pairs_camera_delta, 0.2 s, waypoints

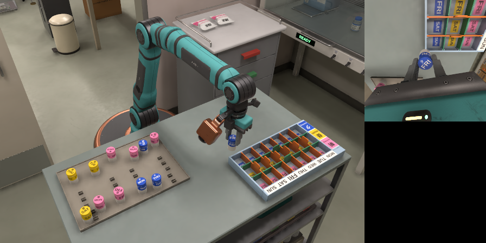R 186 64 1240, 1 76 65, 70 46 -54, 33. Base. Camera 1869, -2 -76 -65

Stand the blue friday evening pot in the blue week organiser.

position x=+63 y=-11 z=+13 rotation rx=+0.2 ry=+5.6 rz=+3.8 grip=-6 | base forward=+0 left=+0 turn_left=+0.0
